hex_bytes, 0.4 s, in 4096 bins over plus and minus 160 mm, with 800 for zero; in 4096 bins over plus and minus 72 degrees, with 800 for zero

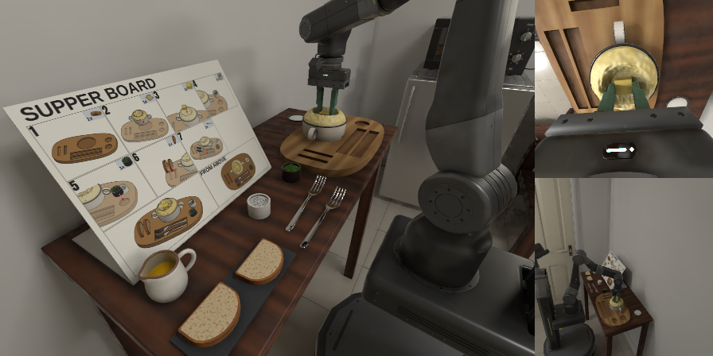R 174 266 794, 1 100 0, -83 1 55, 29. Base. Camera 365, -1 54 84, 100 2 0

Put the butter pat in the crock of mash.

8037FD805800800800987800800800
